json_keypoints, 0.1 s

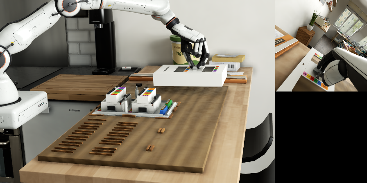R 791 429 139, 6 0 -100, 100 -5 6, 9, tips 22 54 176, 35 85 178, 10 85 178, -14 59 81, -31 59 73. Base. Camera 1034 -1577 544, -24 94 -25, 97 24 -4
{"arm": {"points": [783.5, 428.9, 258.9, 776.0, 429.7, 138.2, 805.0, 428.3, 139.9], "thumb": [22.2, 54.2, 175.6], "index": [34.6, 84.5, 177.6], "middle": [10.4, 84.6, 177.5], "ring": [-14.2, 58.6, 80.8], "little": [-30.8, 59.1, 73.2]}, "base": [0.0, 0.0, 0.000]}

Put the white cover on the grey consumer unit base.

{"arm": {"points": [772.9, 419.1, 284.4, 769.9, 419.8, 164.0, 789.6, 417.1, 165.2], "thumb": [26.9, 97.5, 153.8], "index": [29.9, 62.6, 168.8], "middle": [7.7, 63.1, 166.4], "ring": [-14.1, 60.2, 79.6], "little": [-30.6, 59.7, 71.9]}, "base": [-0.1, 0.0, 0.000]}
